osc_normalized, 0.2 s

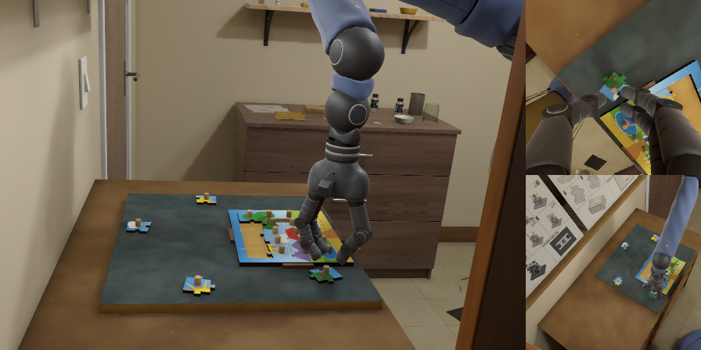R 550 50 70, 0 0 -100, 82 -57 0, 22, tips 0 -23 177, 15 22 178, -15 22 178. Base. Camera 784 990 510, -10 -95 -30, -99 8 7

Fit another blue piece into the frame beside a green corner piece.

[0.001, -0.003, -0.007, 0.000, 0.000, 0.000, 0.71, 0.000, 0.000, 0.000, 0.000, 0.000, 0.000, 0.000, 0.000, 0.000, 0.000, 0.000, 0.000]
